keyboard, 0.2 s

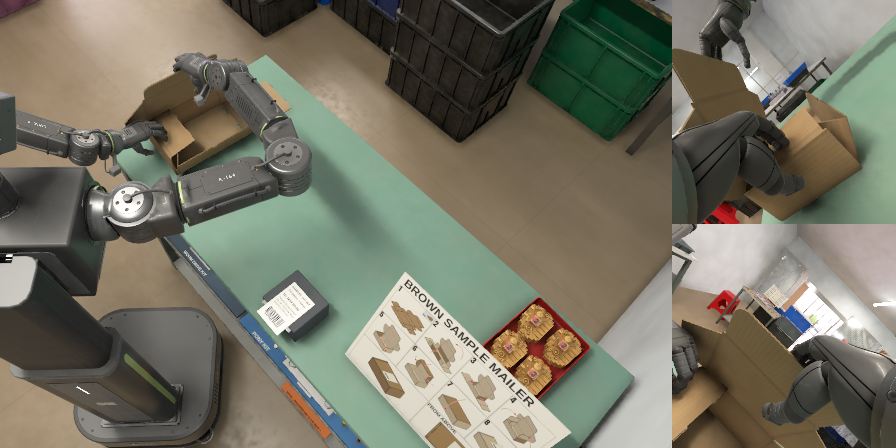R -334 1039 976, -31 91 27, -69 -41 59, 49, tips 12 8 104, 18 70 106, 3 71 105, -10 71 102, -23 72 92. L -438 1200 893, 33 90 30, -68 44 -58, 42, tips 12 -13 105, 18 -66 105, 4 -70 106, -11 -66 102, -23 -68 92. Base. Camera 2084, 4 88 48, 100 -4 0

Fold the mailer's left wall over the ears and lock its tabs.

R> x1 L> x15 middle 0 3 -1
